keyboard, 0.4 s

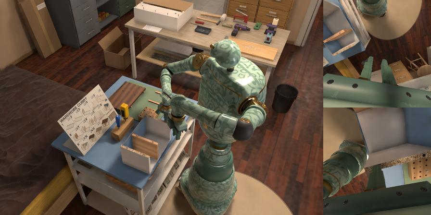R 29 1366 1315, -2 100 -1, -88 -2 48, 0. L 72 1061 917, -2 100 -2, 42 -1 -91, 22. Base. Camera 1562, 0 69 72, 100 0 0

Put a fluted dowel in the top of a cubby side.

R> a2 r37 w2
